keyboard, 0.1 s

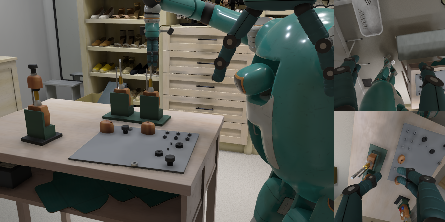R -56 190 1210, -1 100 1, 6 1 -100, 33, tips 0 -26 145, 12 24 147, -12 25 146. L 142 86 417, 1 100 0, -87 1 49, 126, tips 0 75 145, 12 -74 147, -12 -74 147. Base. Camera 466, 0 31 95, 100 0 0

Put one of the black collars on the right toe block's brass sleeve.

R> d3 f12 s20
